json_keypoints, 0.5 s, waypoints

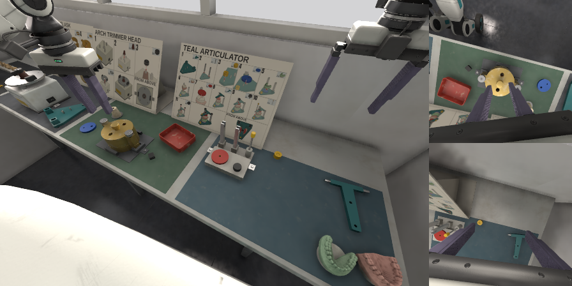R 600 -161 227, 0 0 -100, 0 -100 0, 128. L 396 506 171, 0 1 -100, -28 96 1, 42. Base. Camera 143 28 470, 62 24 -75, 36 -93 0
{"right": {"points": [599.8, -161.2, 346.9, 599.7, -87.2, 226.9, 599.6, -235.2, 226.8]}, "left": {"points": [395.4, 504.5, 290.6, 387.1, 535.4, 170.8, 404.8, 475.6, 170.4]}, "base": [0.0, 0.0, 0.000]}

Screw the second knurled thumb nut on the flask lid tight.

{"right": {"points": [599.6, -161.0, 346.6, 599.6, -87.0, 226.7, 599.5, -235.0, 226.5]}, "left": {"points": [383.5, 465.0, 303.5, 374.3, 495.0, 183.6, 392.0, 435.2, 183.5]}}
